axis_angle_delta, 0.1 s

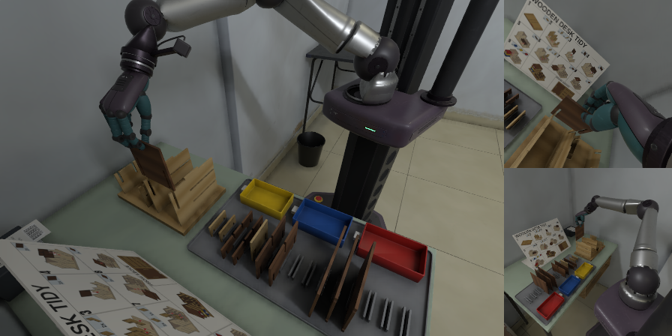R 698 -130 269, 4 5 -100, 89 44 6, 0, tips 15 40 123, 21 56 125, 4 54 123, -10 40 66, -21 39 60. Base. Camera 767 361 558, -44 -61 -66, -79 61 -5

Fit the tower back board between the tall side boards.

position: 0.0 0.0 -0.8; rotation: 0.02 -0.58 0.81 0.6; gripper: 0.0; thumb: 0.0 1.3 -0.5; index: -0.1 -0.5 -0.2; middle: 0.0 -0.5 -0.3; ring: 0.0 0.0 0.0; little: -0.1 0.0 0.0
